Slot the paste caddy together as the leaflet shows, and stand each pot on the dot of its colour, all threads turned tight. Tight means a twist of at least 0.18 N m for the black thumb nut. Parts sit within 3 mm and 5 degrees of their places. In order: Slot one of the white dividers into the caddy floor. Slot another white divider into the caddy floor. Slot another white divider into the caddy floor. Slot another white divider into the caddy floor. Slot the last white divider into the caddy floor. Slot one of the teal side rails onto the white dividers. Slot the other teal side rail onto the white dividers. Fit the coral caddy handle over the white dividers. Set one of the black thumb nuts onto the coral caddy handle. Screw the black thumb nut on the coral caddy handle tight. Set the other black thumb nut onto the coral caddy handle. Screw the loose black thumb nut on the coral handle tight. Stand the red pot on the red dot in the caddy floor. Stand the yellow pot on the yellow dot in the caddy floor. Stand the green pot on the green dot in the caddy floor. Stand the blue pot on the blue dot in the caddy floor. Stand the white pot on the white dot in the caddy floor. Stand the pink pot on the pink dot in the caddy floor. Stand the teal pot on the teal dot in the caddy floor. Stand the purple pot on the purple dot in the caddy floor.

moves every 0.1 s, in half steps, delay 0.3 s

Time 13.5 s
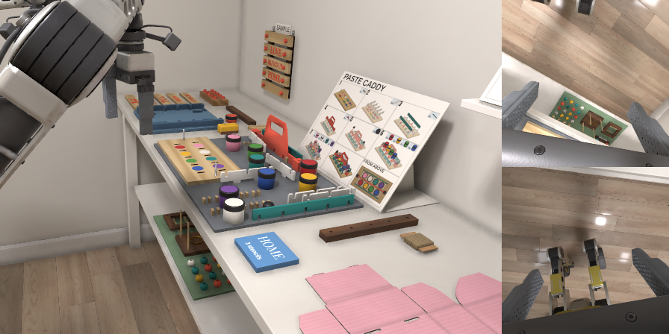C522 R451562443500600500568500427110e454521372 L397564496500600500432500573110e327524504

hold
R500496500 L500496500
R500486500e500486500 L500486500e500486500
R500474500e500472500 L500474500e500472500
R500462500e500462500 L500462500e500462500
R500452500e499458502 L500452500e501458498
R500448500e498456501 L500448500e501456498
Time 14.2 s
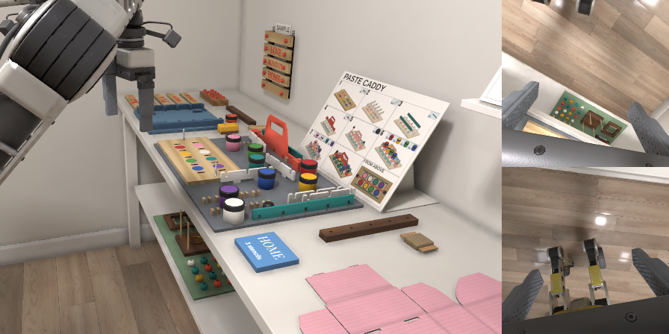C522 R451559443500600500568500427110e454520372 L397562496500600500432500573110e327523504

R500454500e500458500 L500454500e500458500
R500460500e500458500 L500460500e500458500
R500462500e500458500 L500462500e500458500
R500460500e500458500 L500460500e500460500
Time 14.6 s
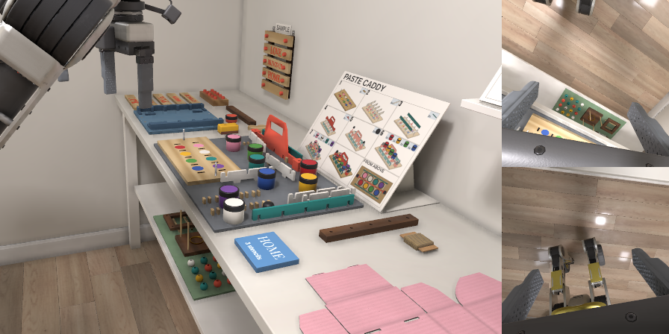C522 R451549443500600500568500427110e453511372 L397551496500600500432500573110e327514504

R500460500e500460500 L500460500e500460500
R500460500e500460500 L500460500e500460500
R500460500e500460500 L500458500e500460500
R500460500e500460500 L500460500e500460500
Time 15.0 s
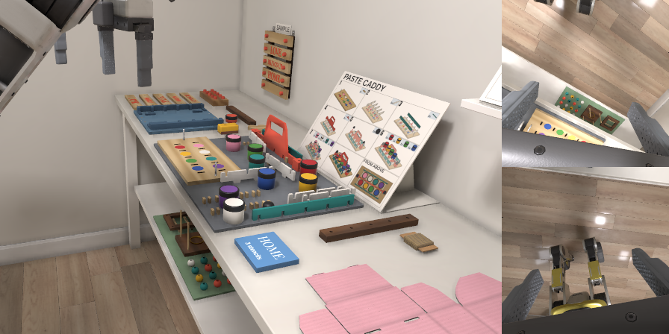C522 R451540443500600500568500427110e453502372 L397543496500600500432500573110e327504504

R500460500e500460500 L500462500e500460500
R500460500e500460500 L500462500e500460500
R500466500e502462499 L500466500e499462502
R500478500e504466499 L500476500e499466504
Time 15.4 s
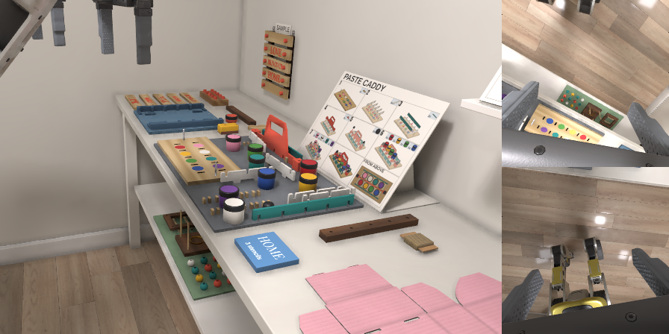C522 R451531443500600500568500427110e453493372 L397534496500600500432500573110e327496504

R500490500
R500498500
hold
hold
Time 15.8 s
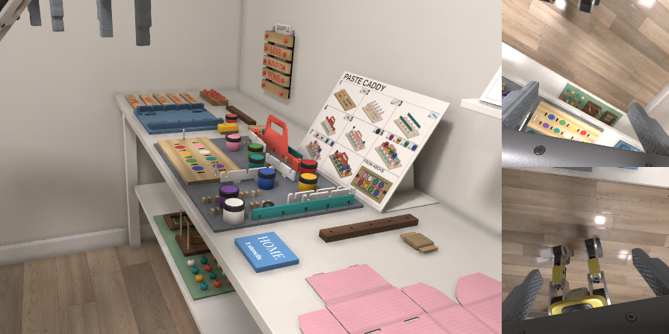C522 R451525443500600500568500427110e454485372 L397527496500600500432500573110e327487504

hold
hold
B506500494
B516500484
B529499472
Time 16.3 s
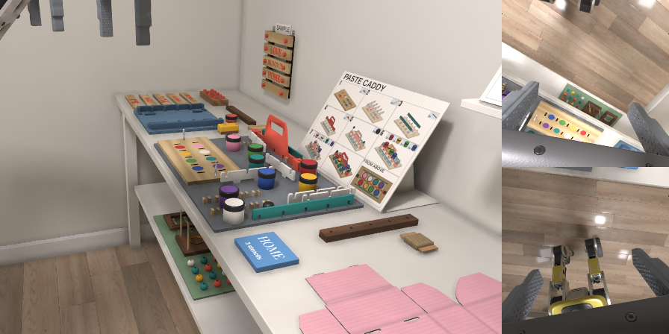C522 R451525443500600500568500427110e454485372 L397528496500600500432500573110e327487504

R506502502 B540499461
L506500502 B549498452
B555497445
L502500499 B561496440
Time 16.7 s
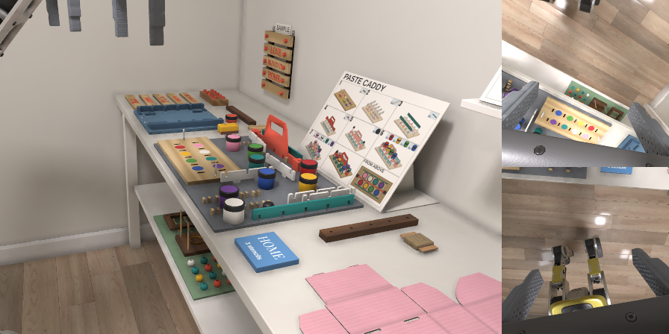C522 R457525442500600500565500424110e457485372 L405527498501600500435500576110e336487510

B564496437
B565496435
R501500498 B564497436
B561497440
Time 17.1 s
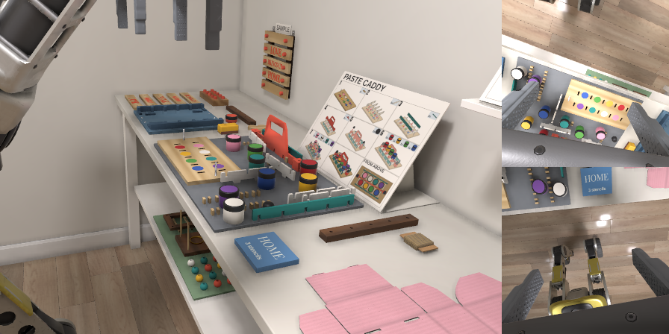C522 R484525440500600500549500413110e469485371 L444527504500600500450500587110e372487526

B555497446
B547497453
B538498462
B528499472
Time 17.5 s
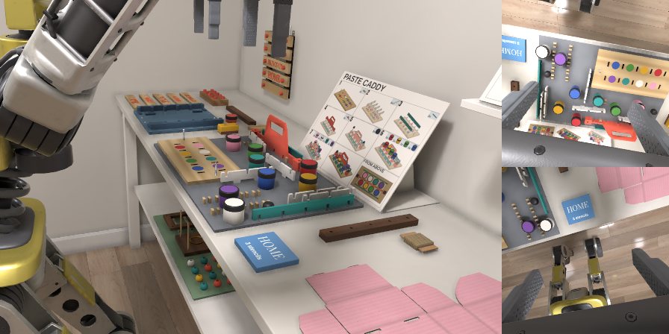C522 R511525432500600500532500405110e483485367 L484528503500600500468500595110e417487538

R498498501 B516500483
R497498503 L495498503
hold
hold
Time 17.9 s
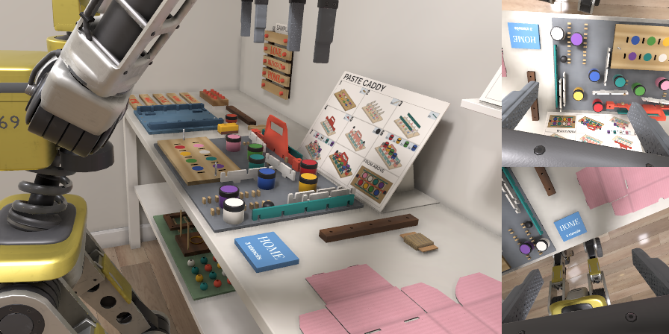C522 R524525426500600500523500403110e491485363 L504528499500600500477500597110e447487541

hold
L502502499
hold
hold
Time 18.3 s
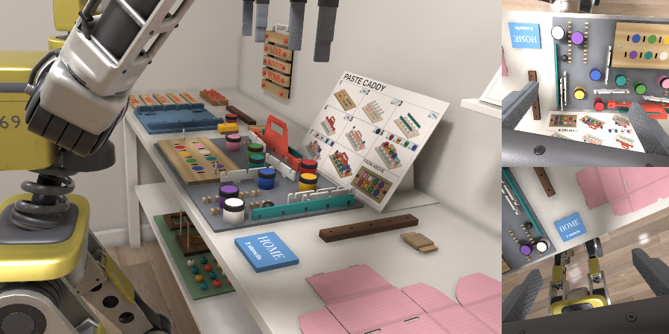C522 R525525426500600500522500402110e492485363 L505527499500600500478500598110e449487541

hold
R516500486500506500500 L507524512500484500486
R531500469500514500500 L515548527500468500464
R545500456500518500500 L522570539500454500500
R551500452500520500500 L527582545500444500479e509534529
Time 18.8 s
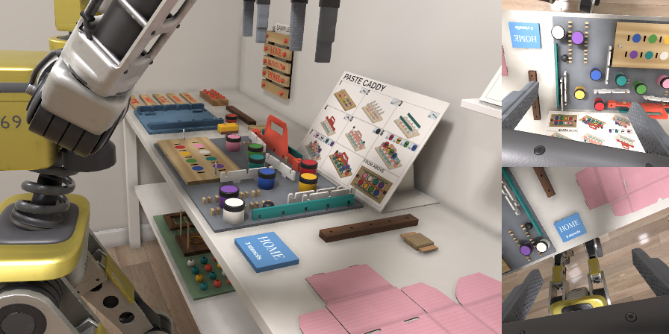C522 R525525425500600500521500402110e492485363 L506528499500600500477500597110e449487541

R545500456500518500500 L528588549500440500500e512540532
R534502468500514500500 L528590549500438500485e515548535
R517500482500508500500 L528590549500438500500e517554536
L528592549500438500489e517554529
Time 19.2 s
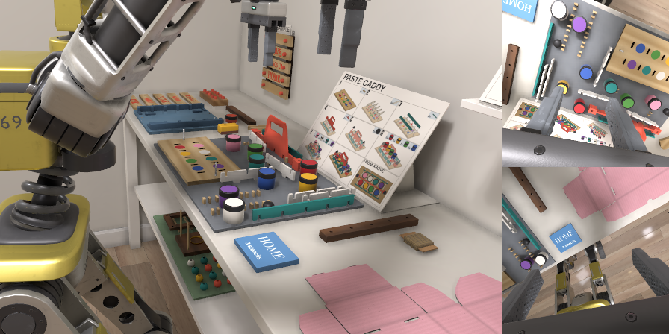C522 R535525416500600500508500400110e493487360 L511544508500600500443500582053e450492546

L528590549501438498500e513552527
L528590549501438498496e515552523
L528590549500440500500e518554519
L528590549500440500500e517552515
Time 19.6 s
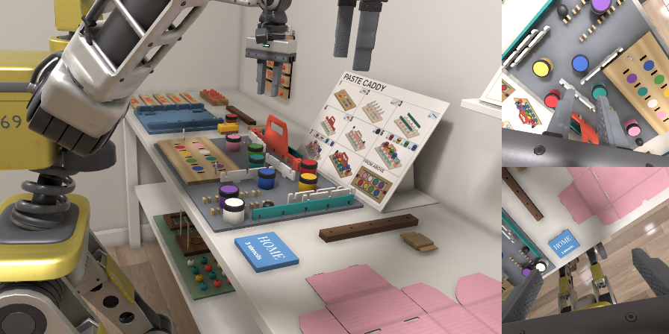C522 R538525412500600500503501400110e494488358 L517564519499600500412500548026e454503553

L528588549501438498500e516546511
L528590549501438498500e518552509
R500500500 L528588549500440500500e519548505
L525584546500444500500e521538499
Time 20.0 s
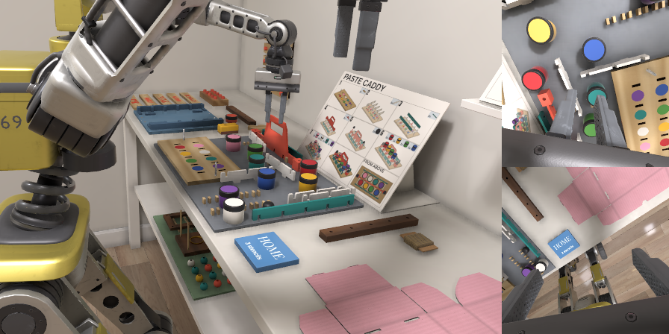C522 R538525413500600500503500400110e494488359 L523584529500600500400500504022e457515557

L520570532501458498500e519530497
L511554520501476498500
L506530508500490500500
L501512502500496500500e502510501
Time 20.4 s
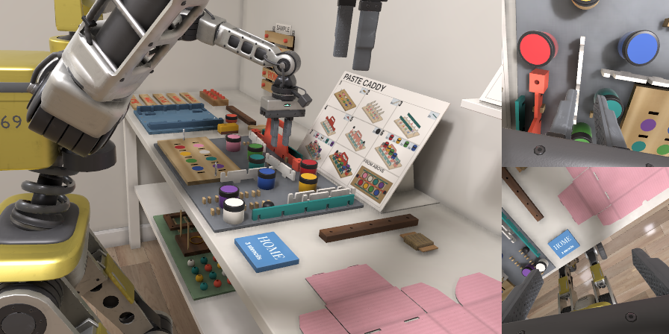C522 R538525413500600500503500400110e494488359 L528603540499600500408499461022e462525558

Le497508503
hold
L500500500
hold
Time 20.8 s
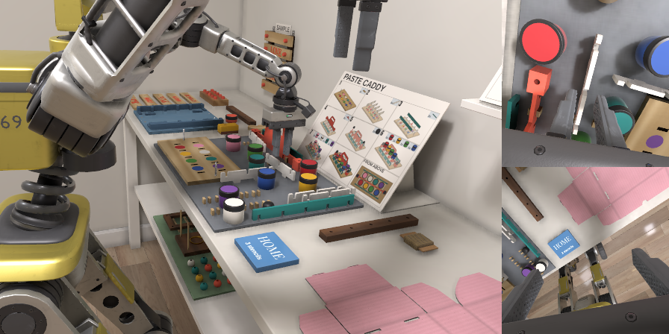C522 R538525412500600500503500400110e494488359 L529608541500600500411500454022e464529558

L500502500
L500518500
L500538500
L500546500
L500540500
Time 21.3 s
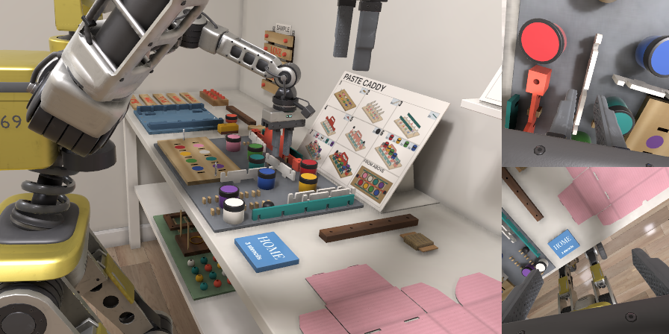C522 R538525413500600500503500400110e494488359 L529609541500600500411500454022e463529558

L500524500
hold
hold
L500500500502500501477
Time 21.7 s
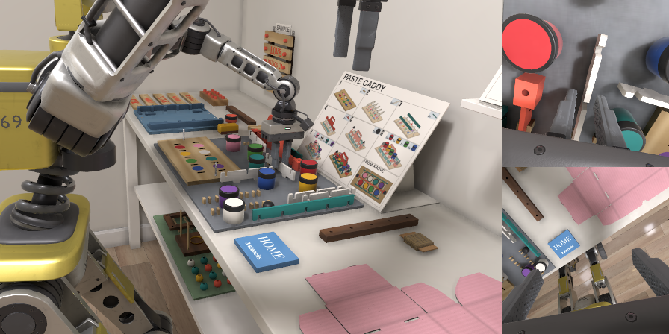C522 R538525413500600500503500400110e494488359 L529618541500600500411500454022e465533558

hold
hold
hold
hold
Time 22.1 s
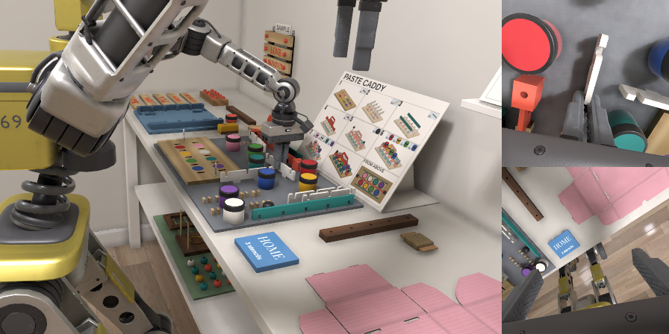C522 R538525413500600500503500400110e494488359 L529618541500600500411500454005e466533557

hold
L498472501
L493442502500496500500
L474424512500486500500
L450426524500472500500
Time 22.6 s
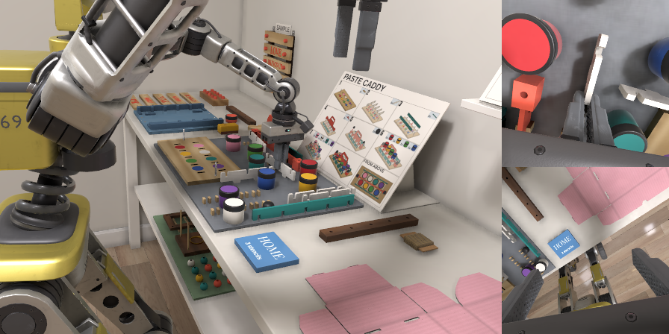C522 R538525413500600500503500400110e494488359 L529618541499600500411500454005e466533557

L426454536500458500500e412498540
L407488543500448500500
L402508548499444502500
L402516548499444502500
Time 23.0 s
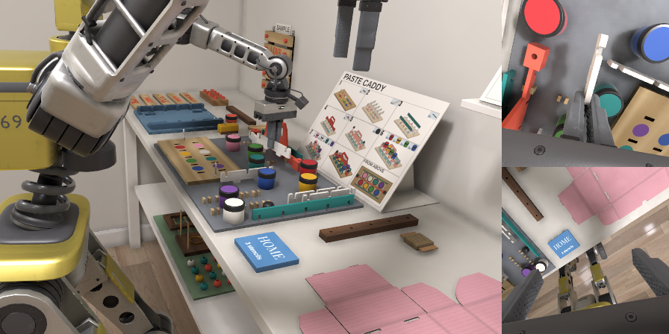C522 R538525413500600500503500400110e494488359 L522602545500600501419501442005e457528562

L403518552500444500500
L406518557500444500500
L409518560499444502500
L412518563499444502500
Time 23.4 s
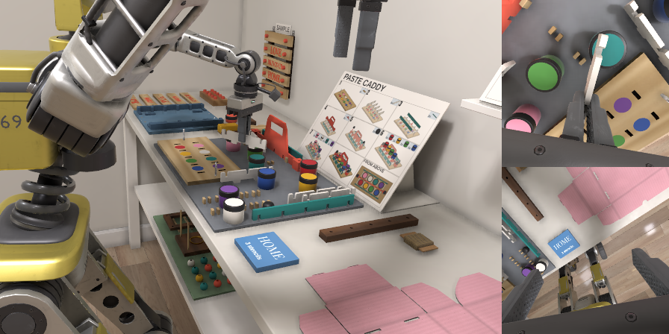C522 R538525413500600500503500400110e494488359 L503604554500600500445500416005e434533569

L413516567499444502500
L416516570502444501500
L418518571502446501500
L423516568499450502500
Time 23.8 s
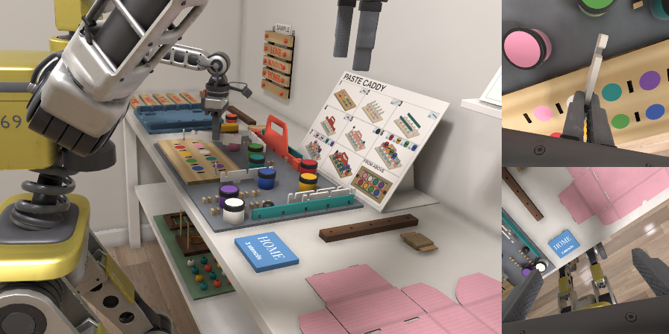C522 R538525413500600500503500400110e494488359 L481608568500600500490500401005e412542569

L437514557499458502500
L455510542502468501500
L475510522502482501500
L492510508
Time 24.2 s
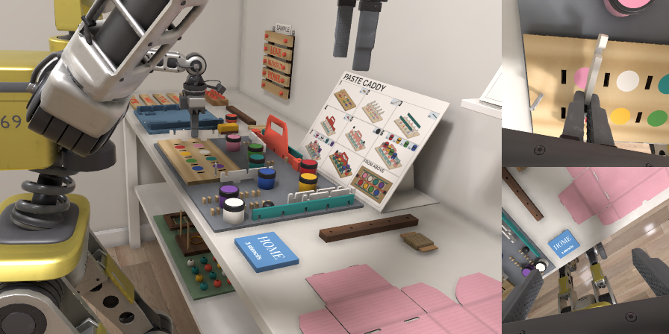C522 R538525413500600500503500400110e494488359 L464611583500600499529499404005e396549564

hold
L502504499
hold
hold
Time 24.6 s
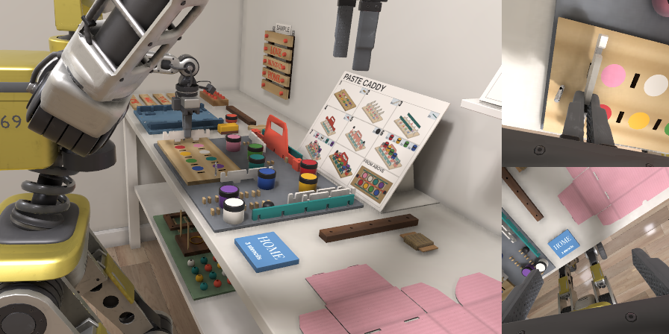C522 R538525413500600500503500400110e494488359 L459613588499600500540500408005e392550562

hold
L500504500
L500508500
L500510500
L500510500e497510497
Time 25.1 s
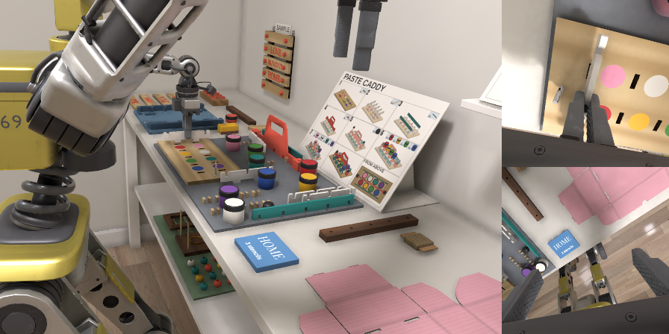C522 R538525413500600500503500400110e494488359 L459614587499600500540500408005e392550562

L498510499e497510497
L500510500
L500510500
L500510500
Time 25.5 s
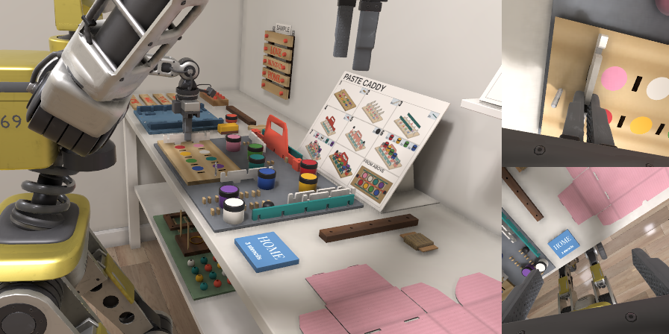C522 R538525413500600500503500400110e494488359 L459616587500600500540500408005e393551562

L500506500
hold
hold
L500504500500500500510
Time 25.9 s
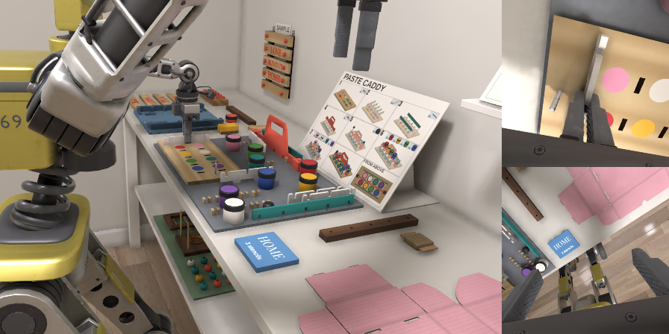C522 R538525412500600500503500400110e494488359 L459617587500600500540500408006e393551562

hold
hold
hold
L502484501
L504458501500498500500
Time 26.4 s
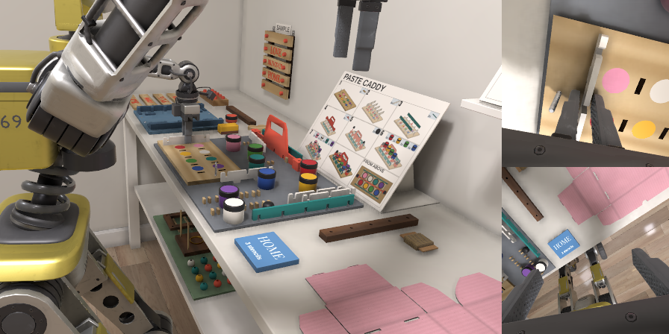C522 R538525413500600500503500400110e494488358 L459618587499600500540500408015e393551562

L515436504500486500500
L536424514500470500500
L556430522500454500500
L570450525500444500500
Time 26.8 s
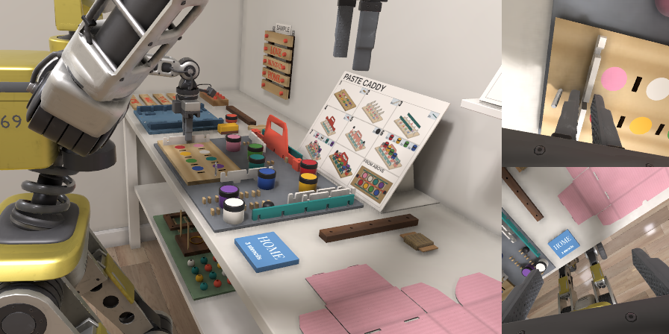C522 R538525413500600500503500400110e494488359 L459614588499600500540500408015e393551562

L575468529500440500503
L577480529500438500500
L577492529500438500500
L575502529500438500500
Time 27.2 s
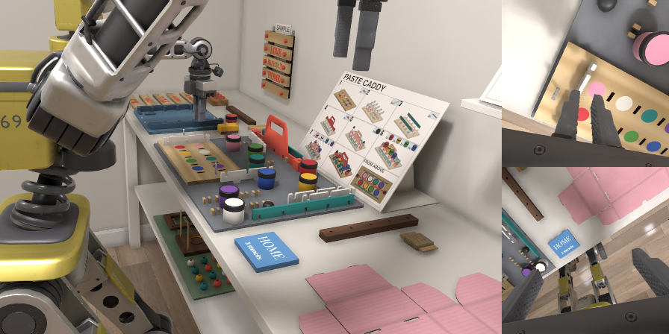C522 R538525413500600500503500400110e494488359 L470600592500600500566500425015e403546566

L575514531502438499500
L576524531502438499500e594480497
L575532529500438500500e601484488
L573534528502440501500
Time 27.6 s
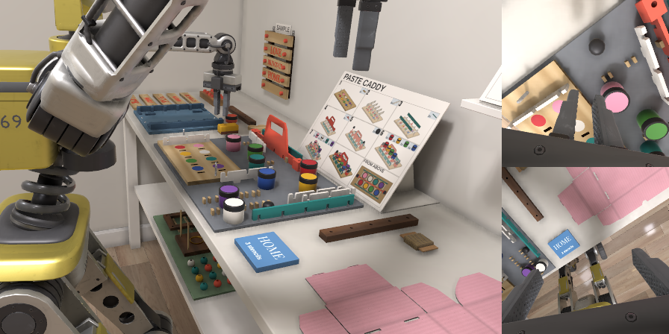C522 R538525413500600500503500400110e494488359 L487597598499600499593500463018e421538570

L565532526502446499500
L552526521501458498500
L531518515500472500500
L513510506
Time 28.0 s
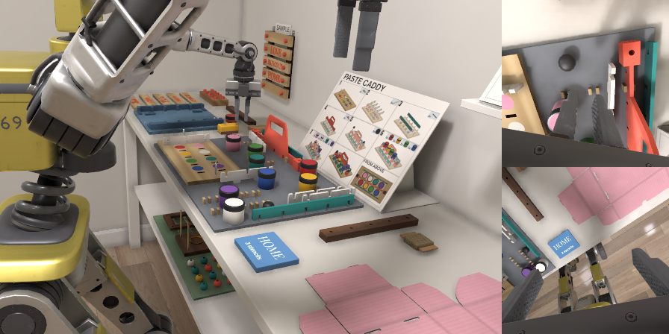C522 R538525413500600500503500400110e494488359 L503604604499600500600501509018e443536568

L503504503
hold
hold
hold
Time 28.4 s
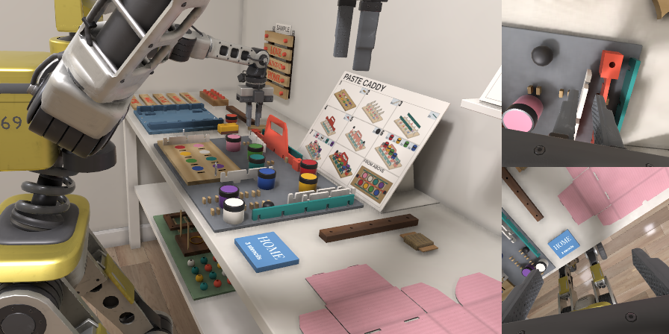C522 R538525413500600500503500400110e494488359 L511608607499600499595501531018e456539563

L498520501
L498540501
L499548502
L502542501
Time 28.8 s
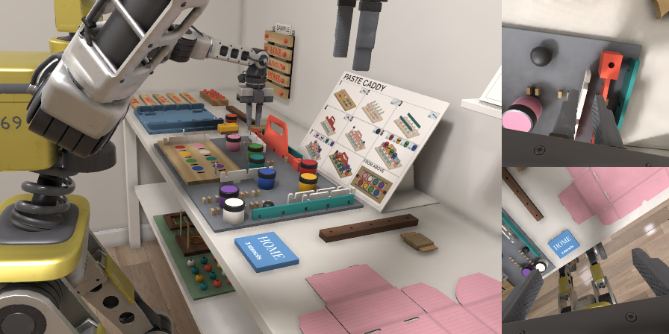C522 R538525413500600500503500400110e494488359 L511608607500600500595500530018e456540563

L500526500
hold
hold
L500498500501500498481
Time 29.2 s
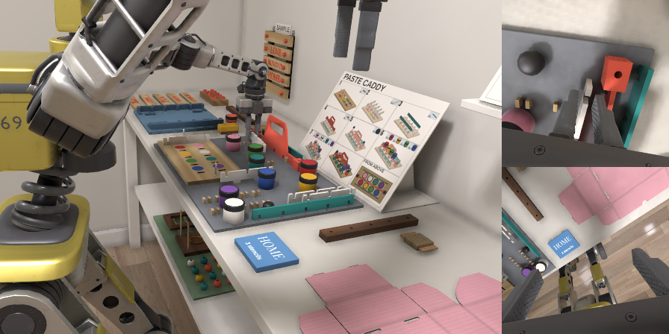C522 R538525413500600500503500400110e494488359 L511618608500600500595501530018e458544562

L500500500
hold
hold
hold
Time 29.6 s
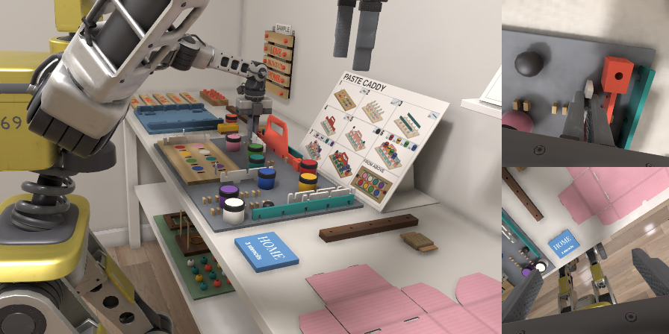C522 R538525413500600500503500400110e494488359 L511618608501600500595500530005e458545562

hold
L497474497500502500500
L491446494499510502500
L476434481500528500500
R500500500 L463438467500546500500
L453452460500556500500
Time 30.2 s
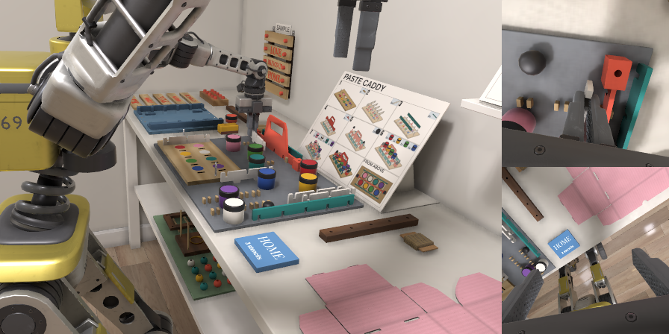C522 R538525413500600500503500400110e494488359 L510615607500600500596500529005e456543563

L451466458499560502500
L451480458498562501500
L451488458498562499500
L450500457500560500500
